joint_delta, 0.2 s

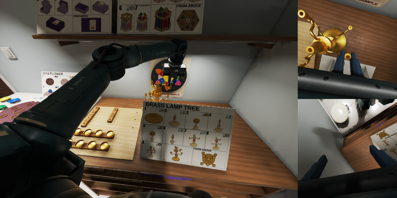R joints 157 70 -125 100 -64 115 -151, 349 -400 416, -1 0 -100, 0 100 0, 110. L joints 106 13 -103 49 -82 85 54, 648 141 289, 22 7 -97, 33 -94 0, 15. Torso joints 410. Base. Head 25 35. Camera 109 37 555, 74 35 -57, 42 -91 0

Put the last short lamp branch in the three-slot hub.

L496502499506498495504485 B500500500 E499500
